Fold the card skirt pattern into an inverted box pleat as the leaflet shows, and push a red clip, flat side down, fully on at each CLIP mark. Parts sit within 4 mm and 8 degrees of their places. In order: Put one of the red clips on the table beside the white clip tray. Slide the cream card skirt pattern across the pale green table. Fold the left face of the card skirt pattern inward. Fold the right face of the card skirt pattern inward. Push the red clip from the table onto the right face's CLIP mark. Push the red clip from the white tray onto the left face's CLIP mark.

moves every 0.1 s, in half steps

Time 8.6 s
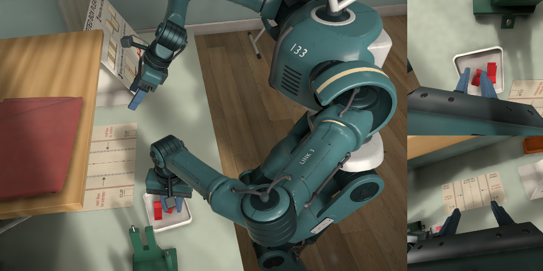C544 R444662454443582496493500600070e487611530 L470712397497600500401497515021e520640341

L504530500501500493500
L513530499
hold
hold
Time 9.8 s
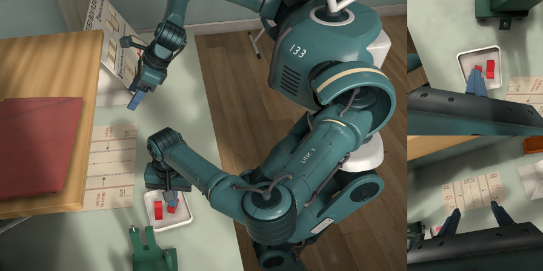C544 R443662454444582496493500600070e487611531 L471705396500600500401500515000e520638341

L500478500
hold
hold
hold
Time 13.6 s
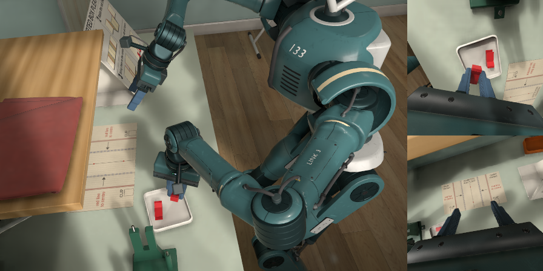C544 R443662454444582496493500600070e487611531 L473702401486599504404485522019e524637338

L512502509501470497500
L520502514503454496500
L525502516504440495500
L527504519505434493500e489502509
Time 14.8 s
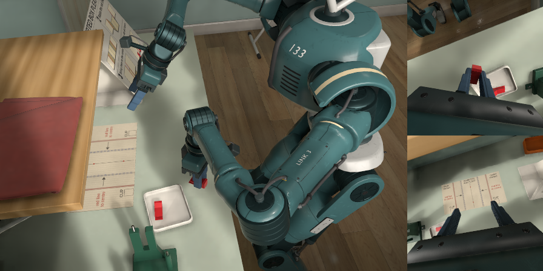C544 R443662454444582496493500600070e487611530 L489704412497600499461498408019e518642343

L523512517503436494500
L517530513502454495500
L513548511501474497500
L507548505502488499500
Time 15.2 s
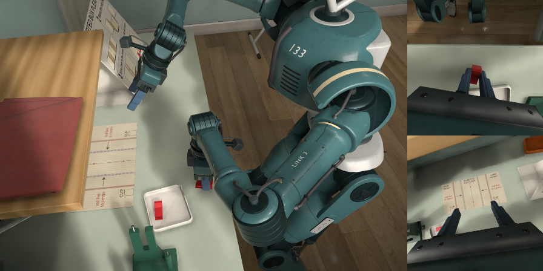C544 R443662454444582496493500600070e487611530 L493712415500600499489499401019e517645345

L501536502
L498522501
L500514500
hold
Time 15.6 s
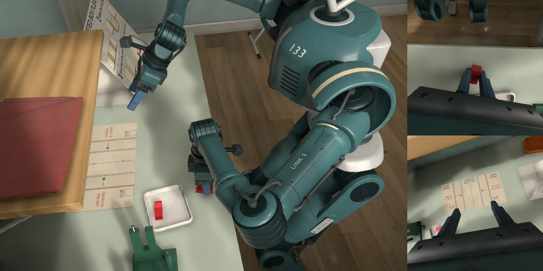C544 R443662454444582496493500600070e487611530 L493716415500600500490500400019e517648345

hold
hold
L500500500
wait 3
L500500500500500500519
hold
hold
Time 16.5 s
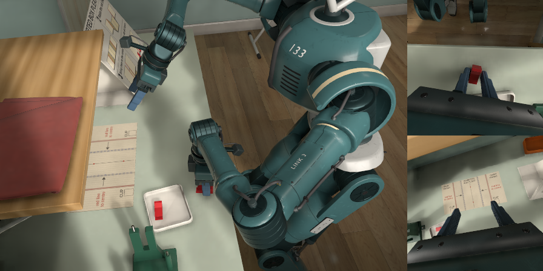C544 R443662454444582496493500600070e487611531 L493716415500600500490500400031e517648345

hold
hold
hold
R497504499 L500496500
R493510499 L502488499
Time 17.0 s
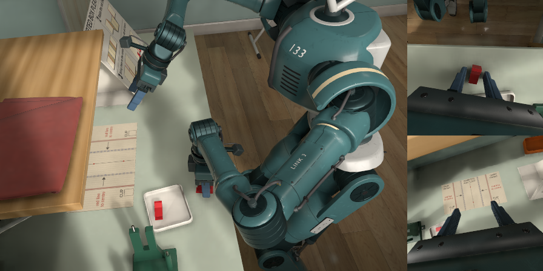C544 R443662454443582496493500600070e487611530 L493715415500600500490500400038e517648345

R486520499 L501476497
R477528497 L502462495500504500500
R472536495 L503456489500516500500
R469538494 L503466485500540500500
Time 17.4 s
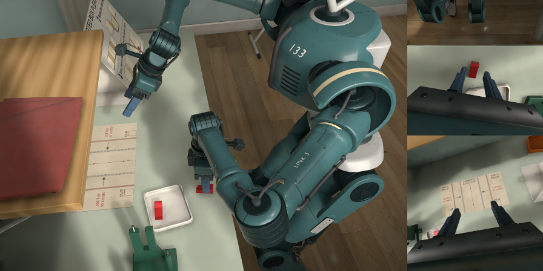C544 R438668453444582496493500600070e486615529 L493708414500600500485500401038e518645343

R470538496 L504476479498560501500
R470536496499500503500 L505482476498568501500
R470536496 L507484475499568498500
R470536496 L506484474499568498500
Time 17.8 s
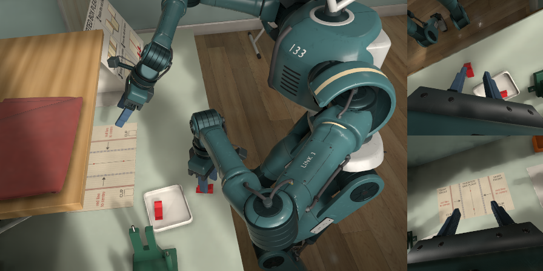C544 R432676453443582496493500600070e484620526 L494704409500600499442500419038e522641340

R470538496 L506482474499568498500e520480482
R470536496 L506482474500566500500e521478484
R470536496 L506484474500568500500
R470536496 L506484474500568500500
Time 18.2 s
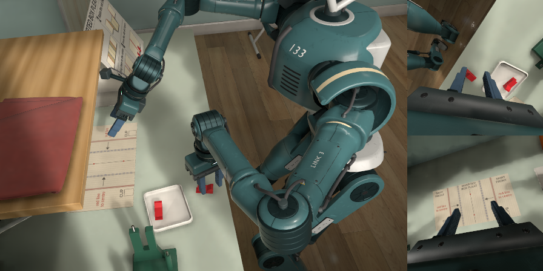C544 R425684452443582496493500600070e483625523 L495700403500600499410500457038e527637336

R468536495 L506484474497568499500
R468536495 L506484474497568499500
R469536497 L506484474500568500500
R469536494 L506484474500568500500
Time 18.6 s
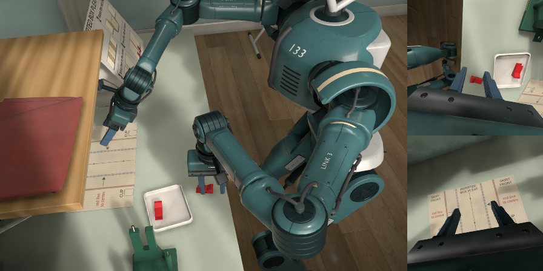C544 R418692451443582496493500600070e482630519 L497696398500600498400500507038e532635332

R469536494 L506484474500568500500
R468534495 L504482475500568500500e526484485
R468534495 L504482475500568500500
R469534497501498497500 L506484474500568500500
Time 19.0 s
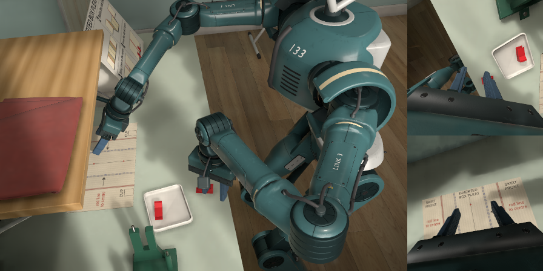C544 R411700450443582496493500600070e482636514 L498692392500600499416500554038e538633329

R473532497 L506484474500566500500
R480526497500500500500 L506484474500566500500
R486524499 L506484474500568500500
R488524500 L506484474500568500500
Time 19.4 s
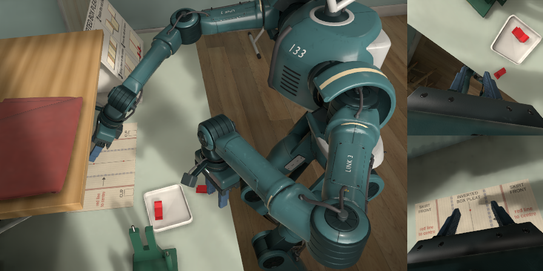C544 R407706450444583496493500600070e482640509 L499689386499600500452500588038e545632326

R490520499 L505484476499564498500
R492516498 L504486482499550498500
R496512497 L502492487500534500500
hold
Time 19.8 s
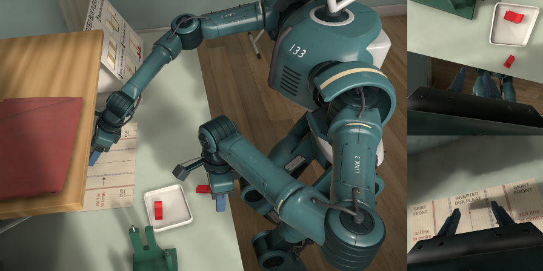C544 R405710449444583496493500600070e483643507 L500686382500600500488500599038e549632325

L500500500500504500500
hold
L500500500
R499502503
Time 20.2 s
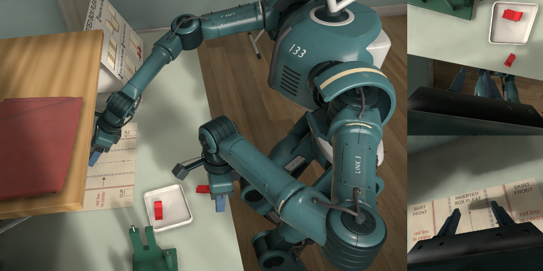C544 R405710449444583496493500600070e483643507 L500686382500600500490500600038e549632325

R501510502
R502518503
R503516501
R500512500
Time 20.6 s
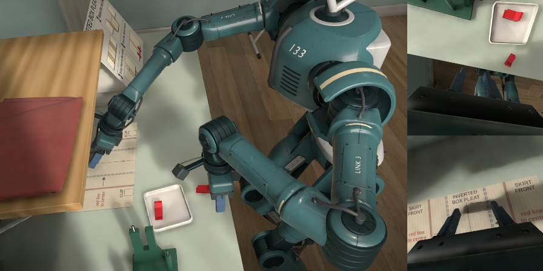C544 R405713450444583496493500600070e483644507 L500686382500600500490500600038e549632325

hold
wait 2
R500500500
R500506500
R500510500
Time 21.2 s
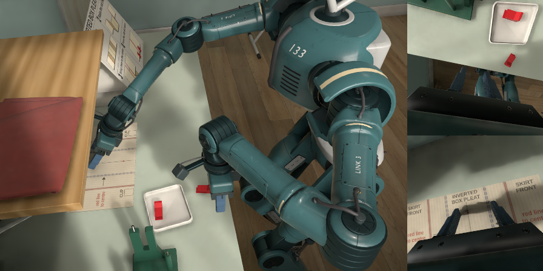C544 R405714450444583496493500600070e483645506 L500686382500600500490500599038e549632325

R500512500
R500514500
hold
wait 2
B500499500
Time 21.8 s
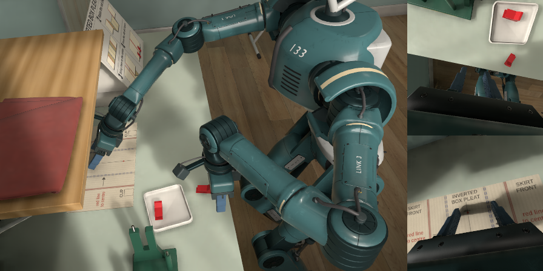C544 R405714450443582496493500600070e483645506 L500686382500600500490500600038e549632325

B499493500
B497485500
B496477500
R501514511 B495473500
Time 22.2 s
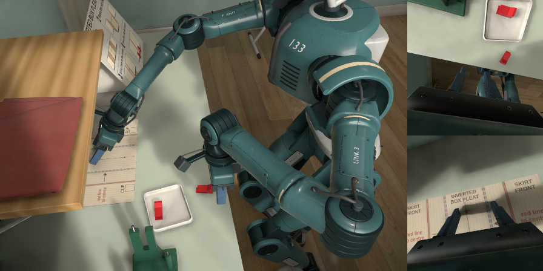C544 R406714456443582496493500600070e484645511 L501686389500600500490500599038e550632330

B495471500
B495472500
B496476500
B497483500
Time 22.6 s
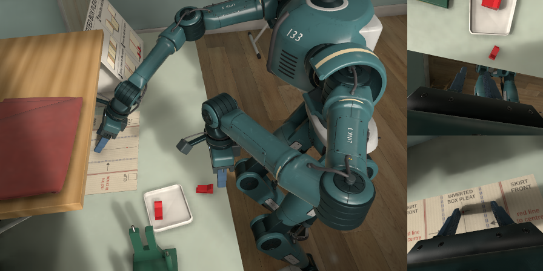C544 R406714468443582496492500600070e484645523 L501686401500600500490500599038e550632342

B498492500
B493498500
B480499500
B465496500
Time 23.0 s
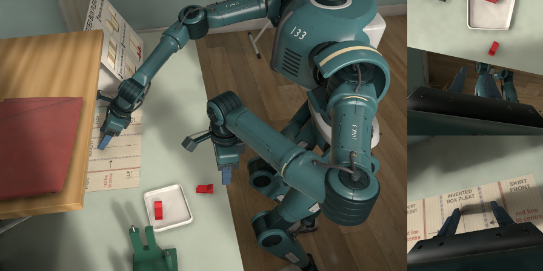C544 R411714470443582496493500600070e488645526 L506686402500600500490500599038e554632345

B456494500
B457495500
B468496500
B485498500
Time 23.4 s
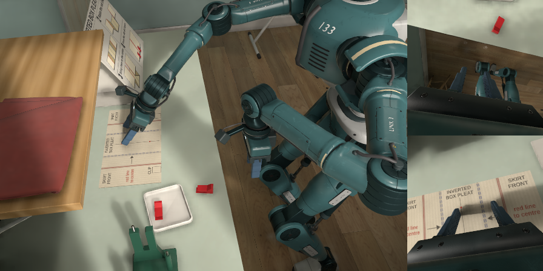C544 R428714474443582496493500600070e505646530 L523686406500600500490500599038e571632349

hold
hold
hold
hold
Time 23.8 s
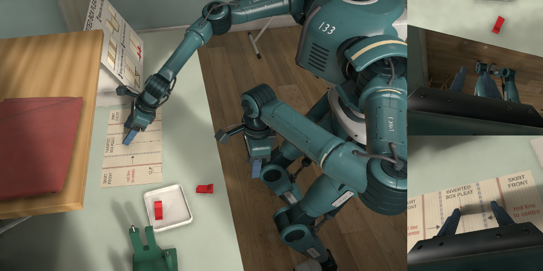C544 R428714474443582496493500600070e505645531 L522686406500600500490500599038e571632349

hold
R500502500
R514506501
R531510503500500496500
R557512507501498490500
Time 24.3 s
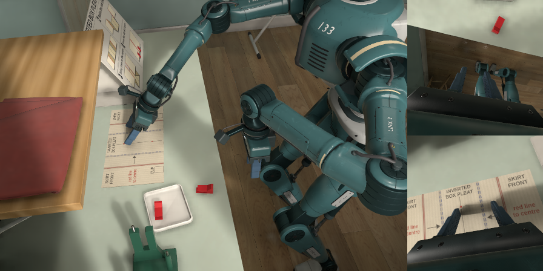C544 R430714474444583496493500600070e505644533 L522686406500600500490500599038e571632349

R573514507502498487500
R583514508502498487500
R586514509503498485500
R587512511502498483500
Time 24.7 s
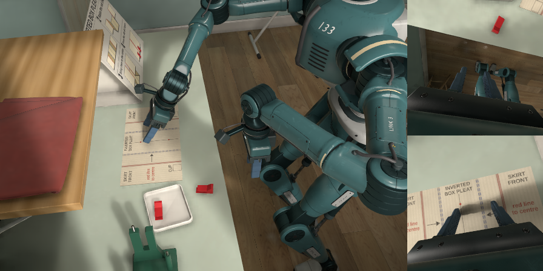C544 R446714475450586496491500600070e505641542 L522686406500600500490500599038e571632349

R587514511501498486500
R586516509501498486500
R587516508503500485500
R587516508503500485500
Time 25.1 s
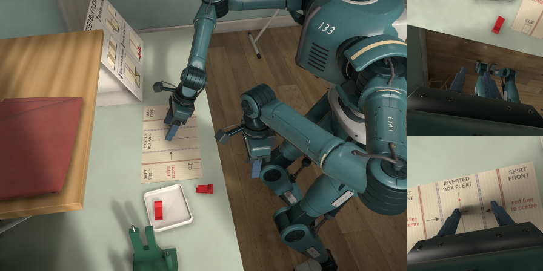C544 R463714477456590496490500600070e505639548 L522686406500600500490500599038e571632349

R587516511502498483500
R589514512503498485500
R586516509503498485500
R576514508501498486500
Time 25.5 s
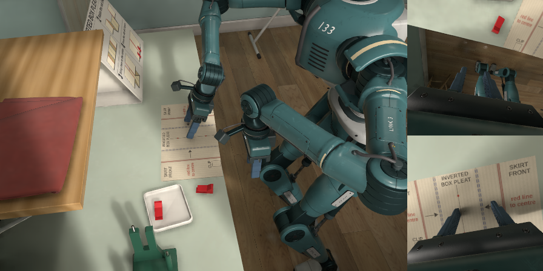C544 R479714478464593496489500599070e506638552 L522686406500600500490500599038e571632349

R567512508502498487500
R548512507501500490500
R530512504
R517512502501500493500
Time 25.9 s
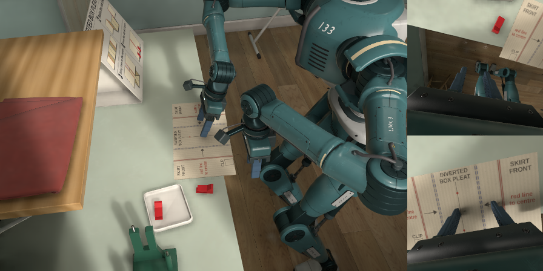C544 R489714479467594496488500599070e506638553 L522686406500600500490500599038e571632349

hold
hold
hold
R505510502501498497500
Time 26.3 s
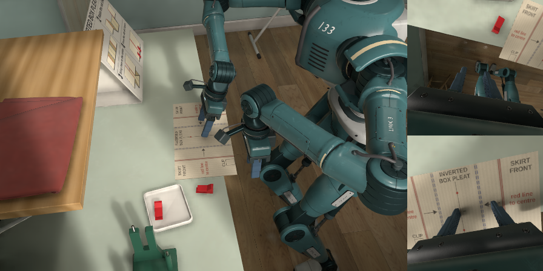C544 R489714479469595496488500599070e506638553 L522686406500600500490500599038e571632349

R508510502501494497500
R508512502501492497500
R508512502501492497500
R509512504501492497500
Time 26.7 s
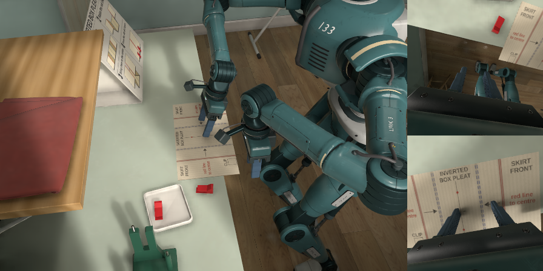C544 R490714479469595495484500599070e506638553 L522686406500600500490500599038e571632349

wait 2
R504512503
hold
R504506503501498497470 L498502501503498501505
R504492503 L496508505507496505500
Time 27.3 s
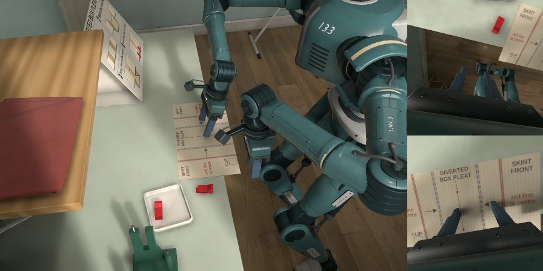C544 R491714479470595495482500598066e506638554 L522686406500600501489499599041e572632349

R508472509 L493514508512494509500
R516448525 L492518514519492513497
R529440548 L491522517522490515500
R540444567 L492522518525490516500
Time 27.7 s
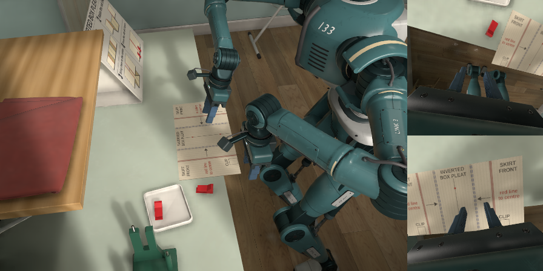C544 R494705485471595494481500598040e508633561 L520690409491599513484486598040e578634348

R546452573497502499500 L494522517525490516500
R547460568494502497500 L494520517525490516500
R540474551487500493500 L494520517525488516500
R529492527476500490500 L495518519525488516500
